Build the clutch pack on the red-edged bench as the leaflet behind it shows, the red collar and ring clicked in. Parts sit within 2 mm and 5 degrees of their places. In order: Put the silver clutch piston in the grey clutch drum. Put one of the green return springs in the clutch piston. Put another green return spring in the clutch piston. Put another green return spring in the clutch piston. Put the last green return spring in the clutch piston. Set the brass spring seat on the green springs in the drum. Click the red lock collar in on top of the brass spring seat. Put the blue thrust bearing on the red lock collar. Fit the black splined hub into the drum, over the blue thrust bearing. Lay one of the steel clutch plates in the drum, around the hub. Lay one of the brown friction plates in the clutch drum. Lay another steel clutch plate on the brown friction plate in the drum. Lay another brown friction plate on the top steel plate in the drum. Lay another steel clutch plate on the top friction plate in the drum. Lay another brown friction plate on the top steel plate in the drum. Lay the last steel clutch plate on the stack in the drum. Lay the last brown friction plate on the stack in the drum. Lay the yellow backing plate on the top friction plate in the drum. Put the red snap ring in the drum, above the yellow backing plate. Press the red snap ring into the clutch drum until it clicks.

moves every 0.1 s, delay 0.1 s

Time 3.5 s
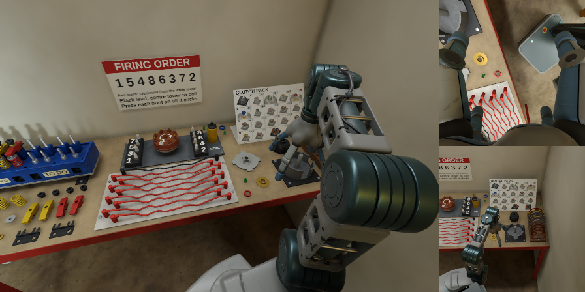C540 R561608359500600500424500435160t500407658i593500658m500593658r407500658e547551289

B544502542
B533501533
B521501521
R502499498
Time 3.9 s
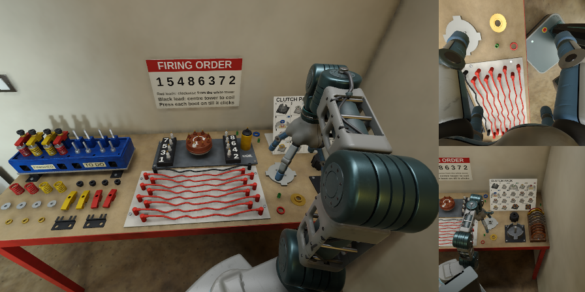C540 R561608359500600500424500435160t500407658i593500658m500593658r407500658e548551289

B502500493
B503500481
B507500468
R499500501 B510500457
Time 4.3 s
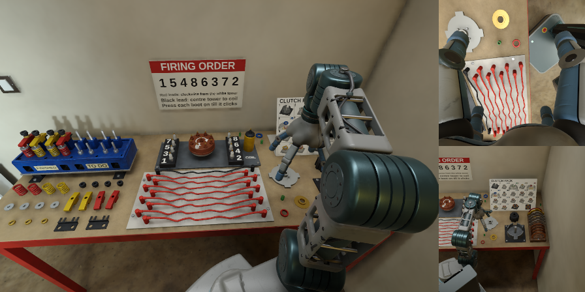C540 R561608359500600500424500435160t500407658i593500658m500593658r407500658e547551289

B513500446
B515500438
R500500500 B516499430
B517499425
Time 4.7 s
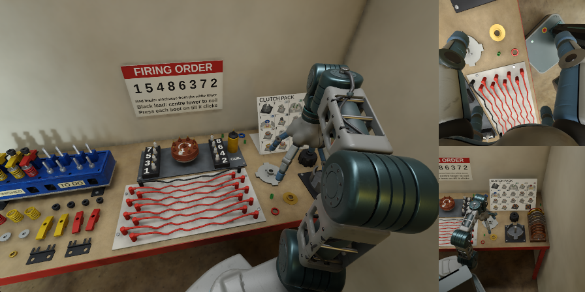C540 R561608359500600500424500435160t500407658i593500658m500593658r407500658e547551289

B517499422
B518499423
B518499424
R500500501 B517499428
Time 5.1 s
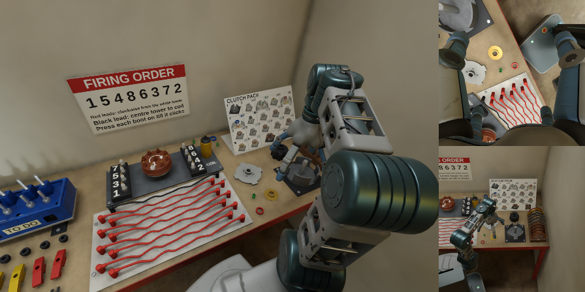C540 R561608359500600500424500435160t500407658i593500658m500593658r407500658e547551289

B515499434
B513499443
B511499453
B508500465
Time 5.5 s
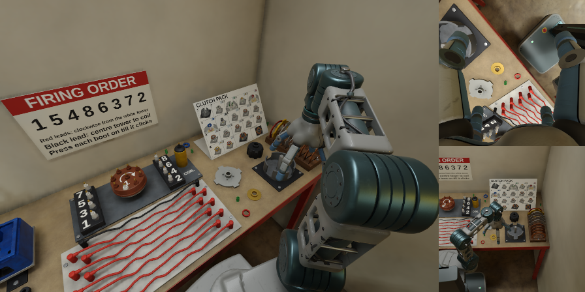C540 R561608359500600500424500435160t500407658i593500658m500593658r407500658e547551289

R499500500 B505500478
B503500491
R499500500
hold
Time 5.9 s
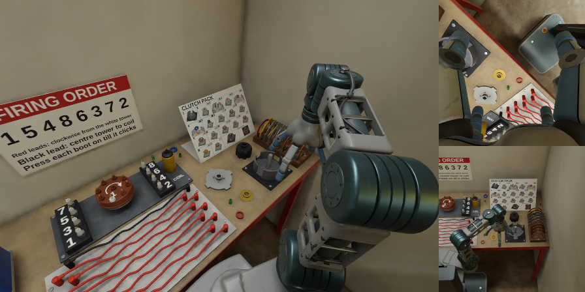C540 R561608359500600500424500435160t500407658i593500658m500593658r407500658e547551289

hold
hold
R490505506t500505500i495500500m500495500r505500500 B500500500
R480511512t500511500i489500500m500489500r511500500
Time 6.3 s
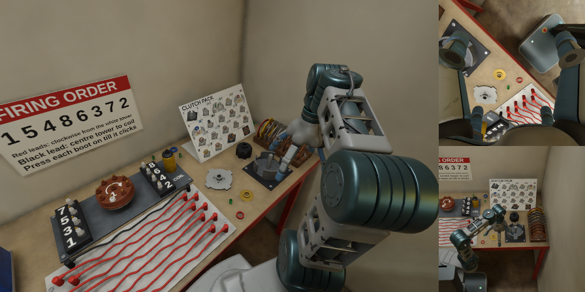C540 R561608359500600500424500435160t500407658i593500658m500593658r407500658e547551289

R473514517500501500500t500505502i492500503m500493503r507500503
R471515518t500516504i475500505m500475505r525500505
R471515518500501500500t500507499i493500499m500493499r507500499
R471515518
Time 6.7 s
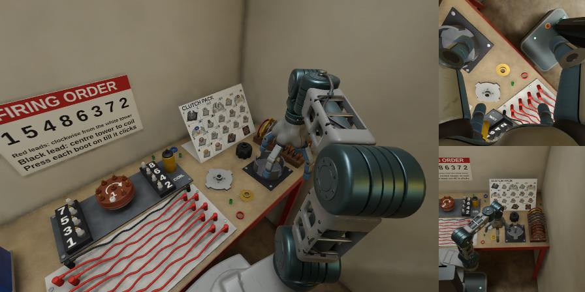C540 R551613366500600500423500436148t500416660i582500660m500583660r417500660e546551294

R471515518t500502497i501500496m500501496r499500496
R470516517500501500500t500509499i494500498m500495498r505500498
R470516517t500511500i490500499m500490499r510500499
R471516518t500511500i489500500m500489500r511500500
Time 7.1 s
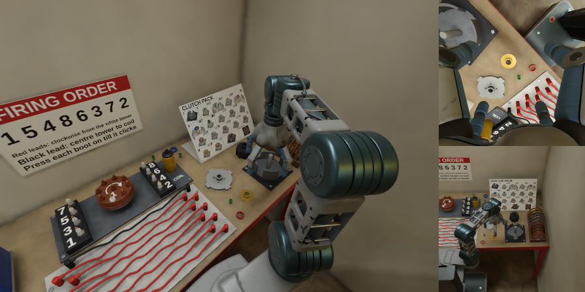C540 R539620373500600499423500437130t500425658i575500658m500575658r425500658e544551302

R472515518501501501500t500511500i488500500m500488500r512500500e495502521
R472515518t500512500i488500500m500488500r512500500
R472516517t500512500i488500500m500488500r512500500
R471517518501501500500t500512500i488500500m500488500r512500500
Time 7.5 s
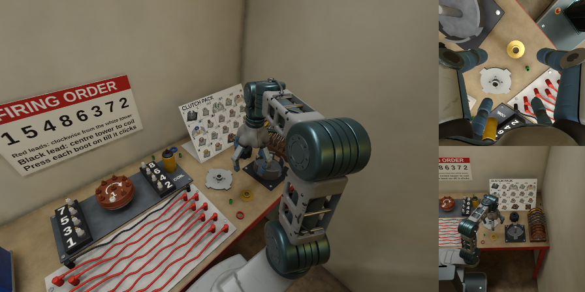C540 R526626381500600500422500438103t500440658i561500658m500562658r438500658e541552312

R471517517t500511500i488500500m500488500r512500500
R472517517500501500500t500509500i488500500m500488500r512500500
R472518517i488500500m500488500r512500500
R472519517t500510500i490500500m500490500r510500500
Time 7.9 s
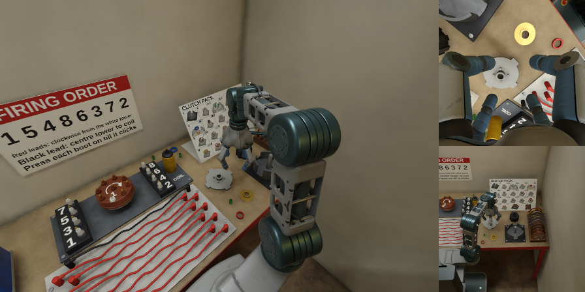C540 R515634389500600500421500439075t500454658i548500658m500548658r452500658e535554322

R473519516501501501500t500506499i494500499m500494499r506500499
R475521516t500514496i482500494m500482494r518500494
R478525514501501500500t500505500i495500500m500495500r505500500
R481528511500501500500i497500501m500497501r503500501
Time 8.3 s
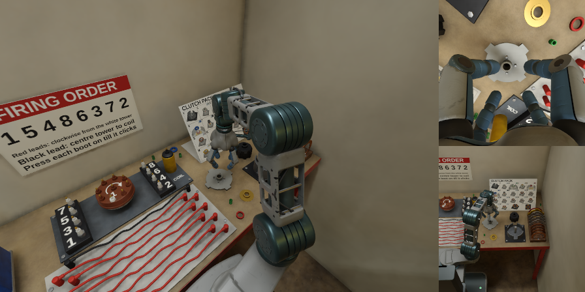C540 R503642396500600500420500440055t500463657i537500657m500537657r463500657e528556332

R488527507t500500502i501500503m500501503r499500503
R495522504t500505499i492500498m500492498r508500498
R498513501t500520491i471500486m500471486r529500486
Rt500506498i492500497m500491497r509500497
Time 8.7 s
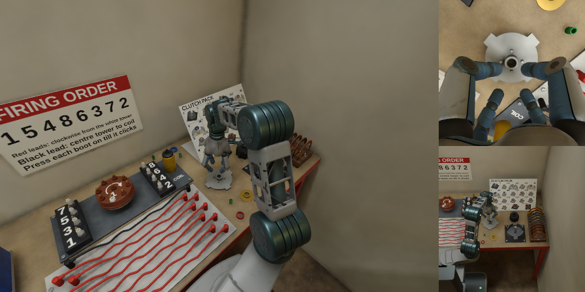C540 R498653400500600499420500441045t500468657i531500657m500532657r468500657e523559339

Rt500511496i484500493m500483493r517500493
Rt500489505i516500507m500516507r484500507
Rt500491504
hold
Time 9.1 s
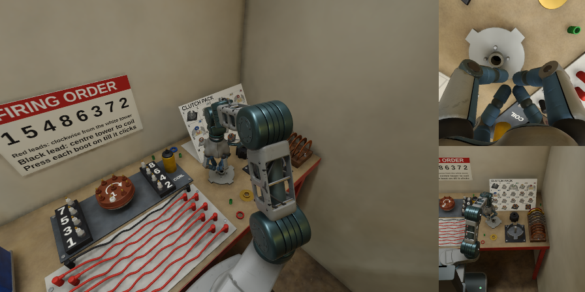C540 R497655400500600500420500440017t500479653i515500651m500515651r485500651e523560339

hold
R503502505i503500501
R507507512500499500500
R510510518
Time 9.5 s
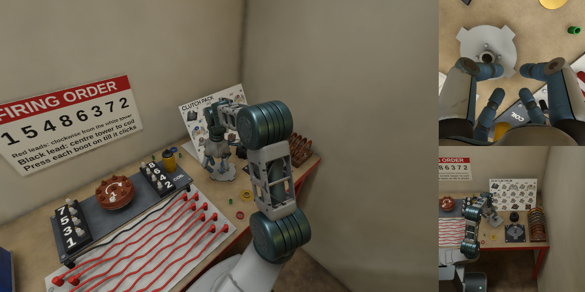C540 R498655400500600500420500440042t500469657i530500657m500531657r469500657e523560340

R512512520500499500500
R511512520501498500500e502512515
R510514519e503513514
R508516513
